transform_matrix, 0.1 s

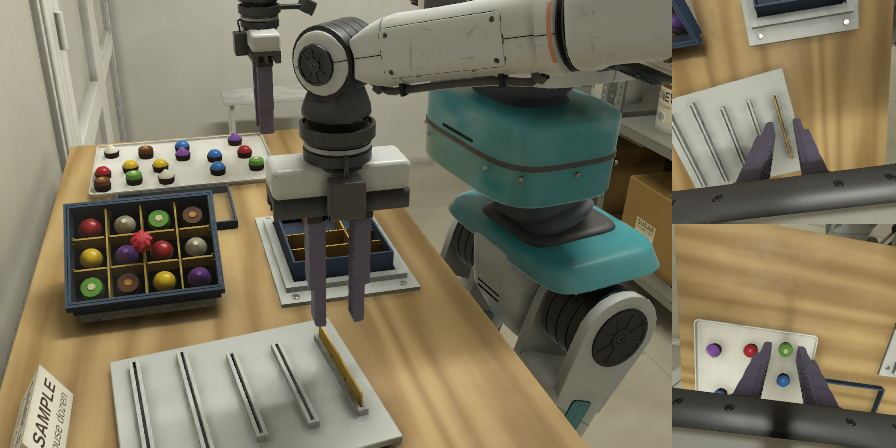R 323 -334 88, 0 0 -100, 14 99 0, 37. L 420 247 77, 0 0 -100, -99 14 0, 28. Base. Camera 647 807 475, -33 -83 -45, -93 37 0
right matrix: -0.990 0.142 -0.002 0.323 0.142 0.990 -0.001 -0.334 0.001 -0.002 -1.000 0.088; gripper: 0.037
left matrix: -0.145 -0.989 0.000 0.420 -0.989 0.145 0.001 0.247 -0.001 0.000 -1.000 0.077; gripper: 0.028
base: 0.000 0.000 0.000

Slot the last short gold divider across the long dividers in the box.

right matrix: -0.990 0.142 -0.002 0.323 0.142 0.990 -0.002 -0.334 0.002 -0.002 -1.000 0.087
left matrix: -0.027 -1.000 0.000 0.427 -1.000 0.027 0.001 0.263 -0.001 0.000 -1.000 0.066
